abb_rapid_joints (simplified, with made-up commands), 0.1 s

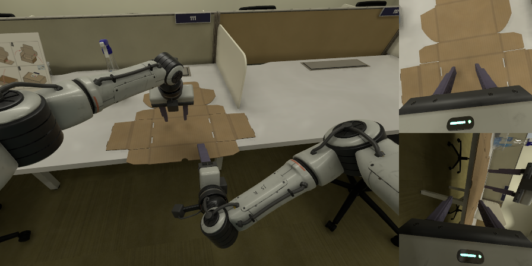R joints 72 19 -122 112 -9 -95 30, 515 -65 743, 94 1 -34, 34 0 94, 80. L joints 87 -2 -97 44 75 -67 50, 687 11 791, 41 0 -91, -1 -100 0, 60. Torso joints 252. Base. Camera 151 -11 1225, 71 -9 -70, -13 -99 0
T_ROB_R: MoveAbsJ [71.8,19.0,-122.3,112.2,-8.7,-94.6,30.0], v10, fine, tool0;
T_ROB_R: g_MoveTo 80.3;
T_ROB_L: MoveAbsJ [87.4,-1.9,-96.7,43.6,74.8,-67.2,49.6], v10, fine, tool0;
T_ROB_L: g_MoveTo 59.9;
Set_torso [252.4];
Set_base [0.0,0.0,0.0];

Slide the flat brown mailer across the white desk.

T_ROB_L: MoveAbsJ [87.3,-1.6,-96.9,44.4,74.1,-66.5,50.3], v40, fine, tool0;
